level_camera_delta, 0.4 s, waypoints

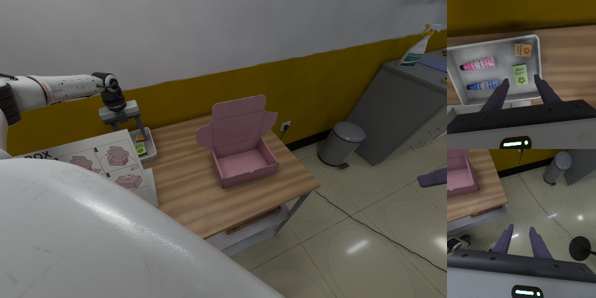R 452 310 184, 13 94 32, 99 -10 -10, 44. L -391 536 536, 0 100 0, 89 0 46, 70. Base. Head 32 49. Camera 1363, 0 75 66, 100 0 0

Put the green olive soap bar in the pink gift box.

R500500500 L499540498500499500495 B500500500 E500500
